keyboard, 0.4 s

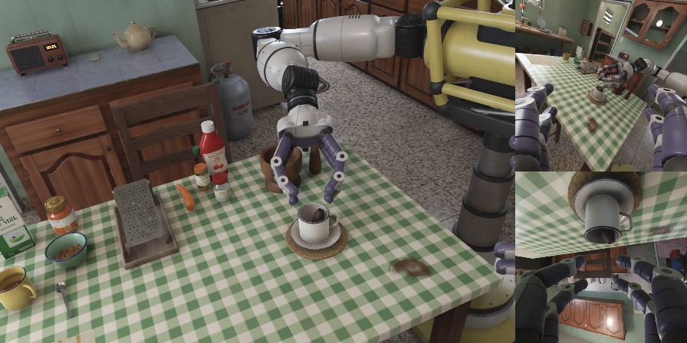R 66 653 837, -1 50 -86, 100 0 -1, 65, tips 30 -45 235, 29 45 235, -29 44 234, -29 -44 235. L 414 526 593, -84 19 50, 43 -33 84, 202, tips 29 117 235, 29 -117 234, -29 -117 234, -29 117 234. Camera 823, -6 57 82, 99 10 0

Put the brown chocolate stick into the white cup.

R> d2 r37 w59 i11 z2
